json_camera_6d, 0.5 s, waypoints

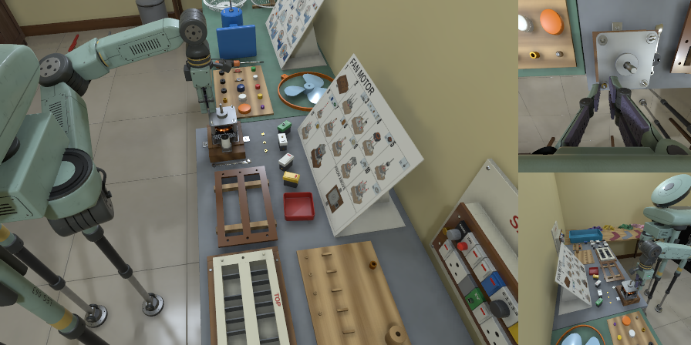R -157 -207 1037, 4 66 75, 10 75 -66, 14. Base. Camera 770, -4 -66 -75
{"arm": {"position": [-0.157, -0.207, 1.037], "rotation": [0.994, -0.102, 0.038, 0.102, 0.745, -0.659], "gripper": 0.014}, "base": [0.000, 0.000, 0.000]}

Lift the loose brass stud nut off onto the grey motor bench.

{"arm": {"position": [-0.154, -0.211, 1.041], "rotation": [0.524, 0.627, -0.576, -0.851, 0.414, -0.324], "gripper": 0.014}, "base": [0.000, 0.000, 0.000]}
